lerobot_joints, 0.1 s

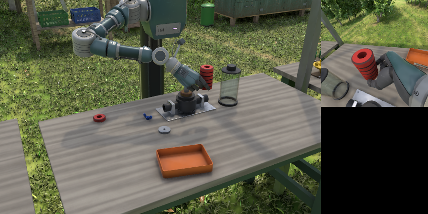R joints 72 53 -91 117 -130 28 -91, 503 14 171, -10 72 -69, 99 14 0, 30, tips 14 15 124, 14 75 125, 6 45 63, -10 43 56, -22 42 51. Torso joints 674. Base. Camera 1605 -613 738, -82 32 -47, 37 93 -1
{"j1.pos": 72.4, "j2.pos": 53.3, "j3.pos": -90.6, "j4.pos": 117.3, "j5.pos": -130.3, "j6.pos": 28.4, "j7.pos": -91.0, "grip.pos": 31, "thumb_x.pos": 14.2, "thumb_y.pos": 14.7, "thumb_z.pos": 124.1, "index_x.pos": 14.3, "index_y.pos": 75.2, "index_z.pos": 125.1, "middle_x.pos": 6.5, "middle_y.pos": 44.6, "middle_z.pos": 63.0, "ring_x.pos": -10.1, "ring_y.pos": 43.3, "ring_z.pos": 55.6, "little_x.pos": -22.0, "little_y.pos": 42.3, "little_z.pos": 50.8, "t1.pos": 673.7, "forward.pos": 0.0, "left.pos": 0.0, "turn_left.pos": 0.0}

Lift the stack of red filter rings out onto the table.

{"j1.pos": 67.2, "j2.pos": 48.0, "j3.pos": -89.6, "j4.pos": 111.5, "j5.pos": -138.2, "j6.pos": 27.6, "j7.pos": -87.1, "grip.pos": 16, "thumb_x.pos": 16.9, "thumb_y.pos": 38.7, "thumb_z.pos": 119.2, "index_x.pos": 17.9, "index_y.pos": 51.9, "index_z.pos": 119.3, "middle_x.pos": 6.5, "middle_y.pos": 44.6, "middle_z.pos": 63.0, "ring_x.pos": -10.2, "ring_y.pos": 43.6, "ring_z.pos": 55.5, "little_x.pos": -21.4, "little_y.pos": 41.5, "little_z.pos": 51.5, "t1.pos": 674.2, "forward.pos": -0.1, "left.pos": 0.1, "turn_left.pos": 0.0}
